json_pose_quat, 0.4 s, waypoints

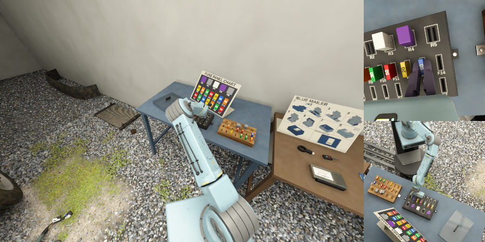R 723 -162 55, 43 -37 -82, -66 -75 0, 7. Base. Head -12 43. Camera 22 168 713, 72 -15 -68, -20 -98 0
{"arm": {"position": [0.723, -0.162, 0.055], "rotation": [0.104, 0.893, -0.339, 0.278], "gripper": 0.007}, "base": [0.000, 0.000, 0.000], "head": [-0.201, 0.749]}

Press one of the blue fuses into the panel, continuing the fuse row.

{"arm": {"position": [0.722, -0.162, 0.057], "rotation": [0.103, 0.893, -0.339, 0.278], "gripper": 0.019}, "head": [-0.198, 0.749]}
